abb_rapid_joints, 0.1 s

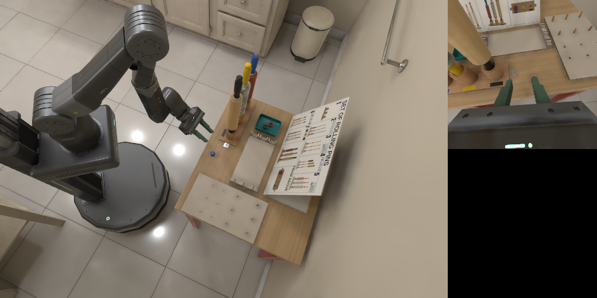R joints 2 60 118 -140 47 -1, 539 -72 95, 56 -49 -67, -66 -75 -1, 38. Torso joints 486. Base. Camera 454 -541 1092, 13 36 -92, 97 -24 4
MoveAbsJ [2.0,60.0,118.1,-139.8,46.6,-1.2], vmax, fine, tool0;
g_MoveTo 38.1;
Set_torso [486.3];
Set_base [0.0,0.0,0.0];

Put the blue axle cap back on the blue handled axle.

MoveAbsJ [6.2,65.3,118.4,-146.5,51.2,3.2], vmax, fine, tool0;
Set_base [0.1,0.1,0.0];
